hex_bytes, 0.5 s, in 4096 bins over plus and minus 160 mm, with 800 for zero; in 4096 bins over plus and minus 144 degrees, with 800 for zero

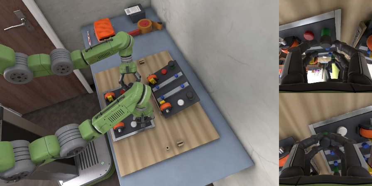R -42 782 294, 0 100 0, -100 0 -8, 8, tips 19 -13 144, 18 11 144, -18 10 144, -18 -12 144. L -110 773 479, 4 86 -50, 100 0 7, 44, tips 18 30 146, 18 -30 146, -18 -29 147, -18 29 147. Base. Camera 856, -7 87 49, 100 8 0

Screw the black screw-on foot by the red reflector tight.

800800800800800800FFF8008008008008007F380080080080080080073E80765B7F08787C2BB48007BC8038008418038008438008007BD800800800800
